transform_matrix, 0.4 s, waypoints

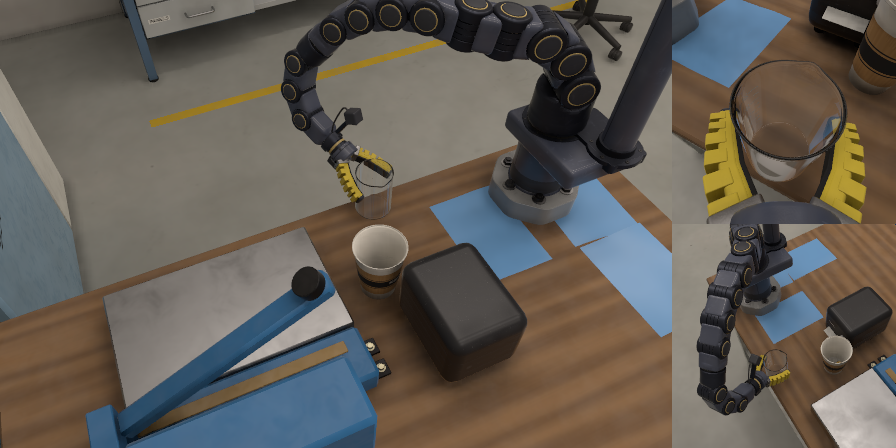R 302 -100 816, -37 83 -42, 91 41 0, 62. Camera 641 561 1597, -24 -59 -77, -92 40 -2
matrix: -0.170 0.913 -0.371 0.302 0.386 0.408 0.827 -0.100 0.907 -0.002 -0.422 0.816; gripper: 0.062

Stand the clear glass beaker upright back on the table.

matrix: -0.170 0.913 -0.371 0.303 0.385 0.408 0.828 -0.100 0.907 -0.002 -0.421 0.812; gripper: 0.043
